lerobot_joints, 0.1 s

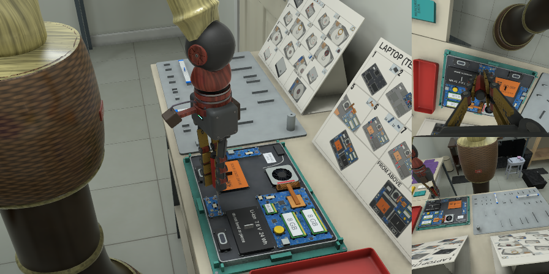R joints 36 23 43 90 1 24 -59, 452 -308 964, 1 0 -100, -37 93 -1, 16. Torso joints 409. Camera 384 -1005 1539, 6 82 -56, 99 -10 -5
{"j1.pos": 36.4, "j2.pos": 22.6, "j3.pos": 42.5, "j4.pos": 90.5, "j5.pos": 0.6, "j6.pos": 23.6, "j7.pos": -58.7, "grip.pos": 12, "t1.pos": 409.4}

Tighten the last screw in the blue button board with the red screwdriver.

{"j1.pos": 36.2, "j2.pos": 22.8, "j3.pos": 42.4, "j4.pos": 90.2, "j5.pos": -0.1, "j6.pos": 24.1, "j7.pos": -85.4, "grip.pos": 0, "t1.pos": 409.5}
